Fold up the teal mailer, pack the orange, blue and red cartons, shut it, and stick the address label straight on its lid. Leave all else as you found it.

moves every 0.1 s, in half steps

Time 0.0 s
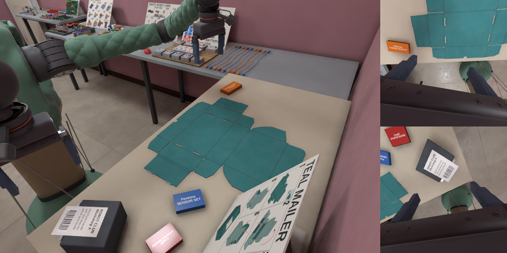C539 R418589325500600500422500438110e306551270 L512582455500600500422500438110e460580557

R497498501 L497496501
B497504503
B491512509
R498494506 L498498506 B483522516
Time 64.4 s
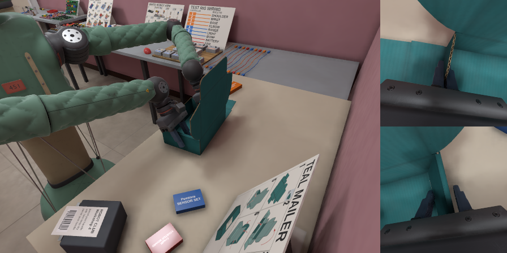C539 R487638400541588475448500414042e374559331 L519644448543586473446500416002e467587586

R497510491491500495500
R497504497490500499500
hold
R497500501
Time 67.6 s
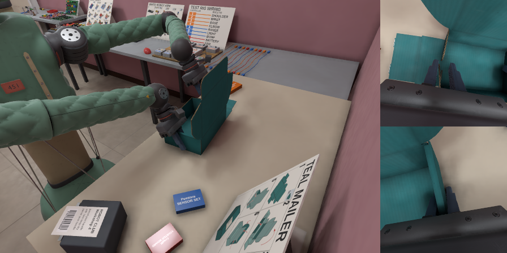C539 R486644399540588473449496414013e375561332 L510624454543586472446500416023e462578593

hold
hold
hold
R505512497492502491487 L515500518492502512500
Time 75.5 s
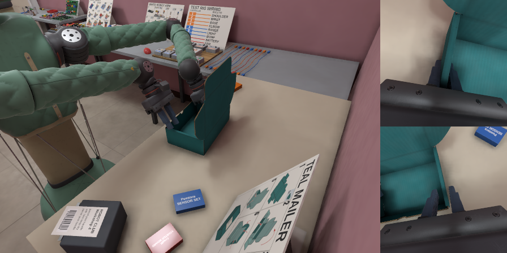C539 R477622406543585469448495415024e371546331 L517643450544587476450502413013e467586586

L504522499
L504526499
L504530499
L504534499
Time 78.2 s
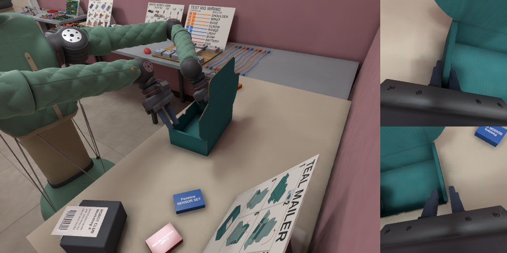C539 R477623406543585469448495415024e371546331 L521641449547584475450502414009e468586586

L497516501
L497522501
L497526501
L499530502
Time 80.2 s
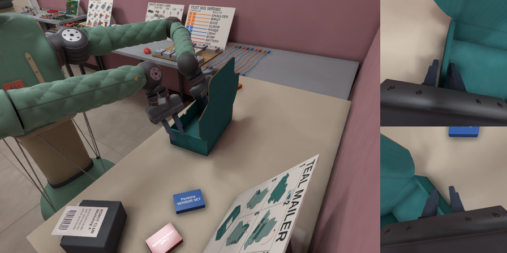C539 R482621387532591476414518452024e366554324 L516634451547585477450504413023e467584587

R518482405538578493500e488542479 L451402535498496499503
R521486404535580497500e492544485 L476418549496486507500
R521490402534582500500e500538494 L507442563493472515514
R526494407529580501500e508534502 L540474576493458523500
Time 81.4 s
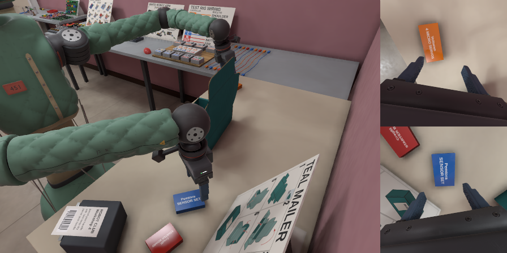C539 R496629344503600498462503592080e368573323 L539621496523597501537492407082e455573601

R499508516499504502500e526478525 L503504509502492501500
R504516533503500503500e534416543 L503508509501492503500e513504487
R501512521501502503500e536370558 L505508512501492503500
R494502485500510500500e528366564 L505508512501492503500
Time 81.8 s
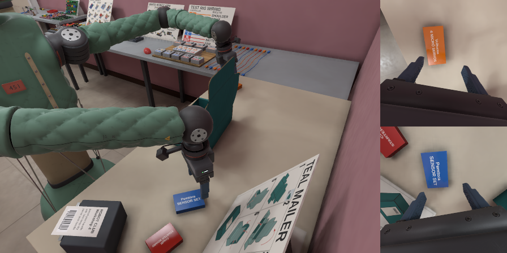C539 R497633349501600499465501594080e372555329 L540623499521598504543494410082e455573601

R492488468501514498500e520412549 L503500509500492500500
R492498479501512498500e519472531 L501502509500490500500
R495508496502508501500e522506524 L502502507501490503500
R497508501501508503500e526512525 L504506508501492503500
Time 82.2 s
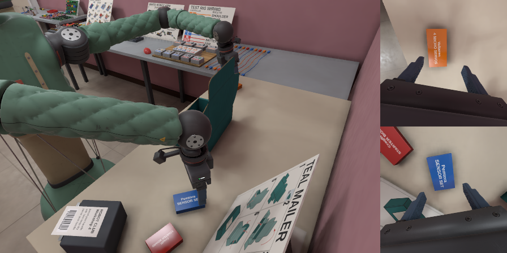C539 R496633345501600500473500596080e373540335 L541625500519598505549495413082e456573600

R497508503501508503500e525506527 L505506510501492503500
R497506503500506500500e526500530 L504504514501490503500
R496504501500506500500e528494536 L502504513499490502500
R496500499500506500500e524500531 L505520518501484503500
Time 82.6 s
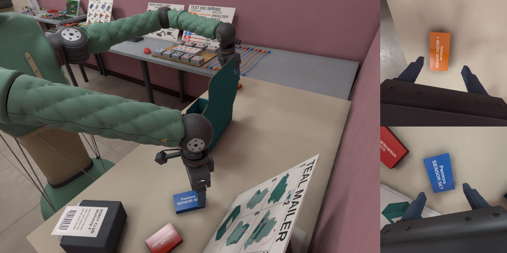C539 R496635345500600500478500598080e375536340 L543627503517598507556496417082e456573600

L508544528504470506500
R498500499 L505544525504472506500
hold
L497498503500498500500
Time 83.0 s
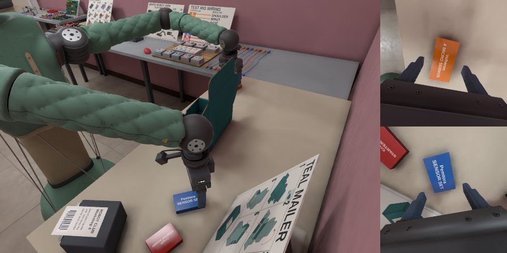C539 R496635345500600500479500598080e375535341 L544634507512599512567500426082e457574599

hold
hold
hold
L501518498
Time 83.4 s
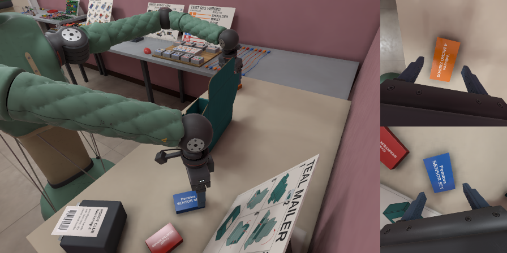C539 R496635345500600500479500598080e375535341 L544635507513599511568500426082e457574599

L501538498
L499540497
L496532499
L496520501
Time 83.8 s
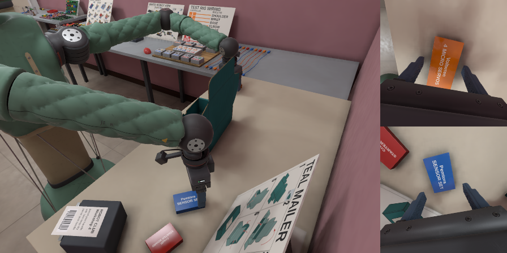C539 R496635345500600500479500598080e375535341 L544644507512599512568500426082e457575599

L497512501
L498504499
hold
L498496499500500500467
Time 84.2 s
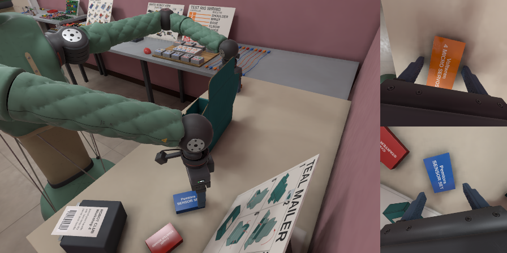C539 R496635345500600500479500598080e375535341 L544645507512599512568500426082e457575598

hold
hold
hold
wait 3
L496496501500500500490
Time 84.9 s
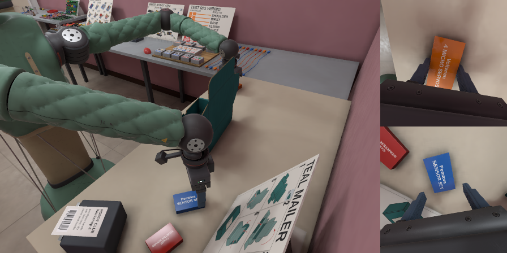C539 R496635345500600500479500598080e375535341 L544645507512599512568500426055e457575598

hold
hold
L498496499
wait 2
L498460499498512499500
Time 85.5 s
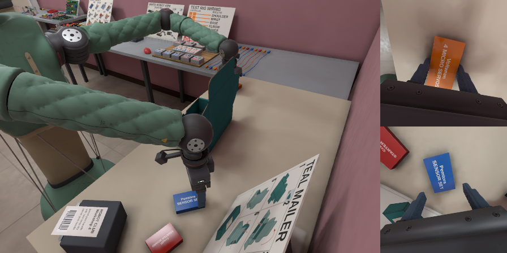C539 R496635345500600500479500598080e375535341 L544645507512599511567500425054e457575598

L498424499497526501500
L494400494499536504500
L487396481499540502500
L477418455499544502500
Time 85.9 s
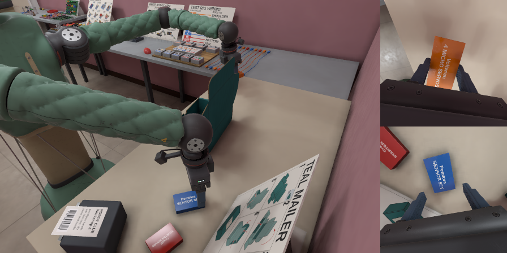C539 R496635345500600500479500598080e375535341 L543624504514599506544500410054e456573600

L464448429499546502500
L451478404499546502500
L445494392500544500500
L439500383500546500500
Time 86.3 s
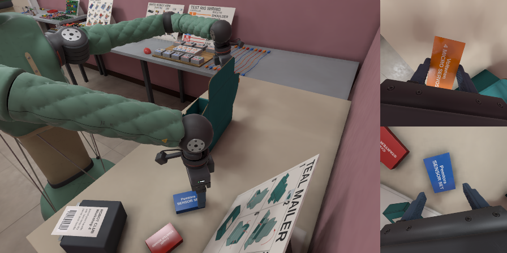C539 R496635345500600500479500598080e376535341 L533621482514599502509500400054e463578593

L440500386498544499500e548536436
L439500383498544499500e548538431
L441500384498544499500e547540425
L439504383501546498500e548542417
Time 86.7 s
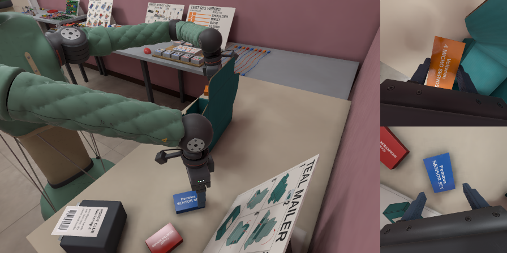C539 R496635345500600500479500598080e376535341 L520622456514599496475500403054e472585579

L443502391499544497500e544536417
L449500404499538497500
L461496426499528497500
L476496458499516497500
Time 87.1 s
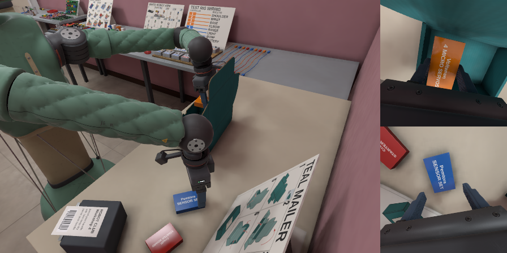C539 R496635345500600500479500598080e375535341 L511622437514599492451500413054e480591564

L490496491
L496496501
hold
L498500499
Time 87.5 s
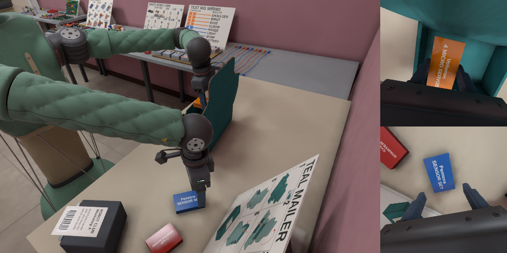C539 R496635345500600500479500598080e375535341 L510622436515599491450500413054e480592563

L504516499
L508536501500502500500
L513552500
L515560501
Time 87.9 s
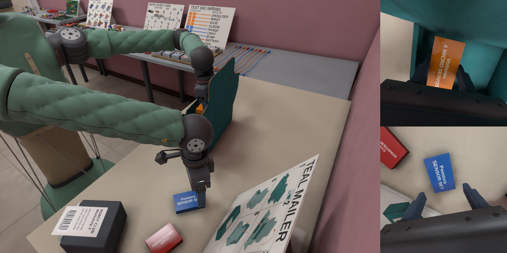C539 R496635345500600500479500598080e375535341 L513632436514599491450500414054e480593563

L510556501
L506546502
L502532501
L498522499
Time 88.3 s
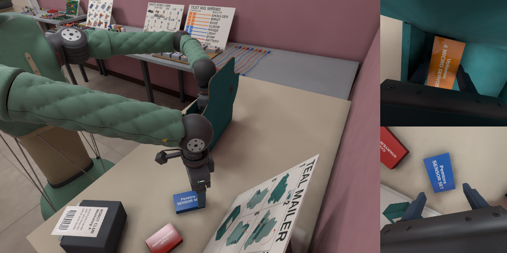C539 R496635345500600500479500598080e375535341 L515642436514599491450500414054e479596564

L498512499
L497504501500500500510
L497498501500500500508
hold
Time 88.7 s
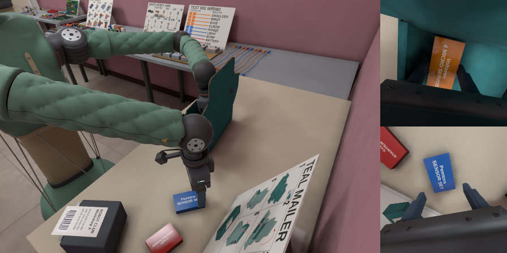C539 R496635345500600500479500598080e375535341 L515644437514599491450500414064e479597564

hold
hold
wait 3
R496518499 L493466502
R497538497 L488432505e506482496
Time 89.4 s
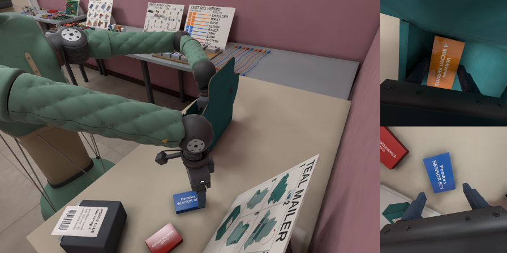C539 R496637345500600500479500598080e376536341 L514641437514599491450500414062e479596564

R496536499 L486410510
R497526501 L488398519499500502497
R497516501 L498412539500500506500
R497510501500500500467 L509436562499500510490
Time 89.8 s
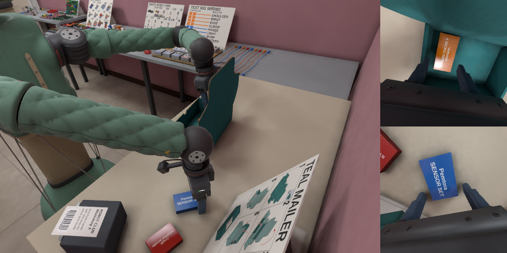C539 R496644345500600500479500598080e377540341 L513622441513599491450499414059e478590568

R498504499 L523464585498500514500
L531486598497500516490
L537496607497500516500
L534496602497500516490
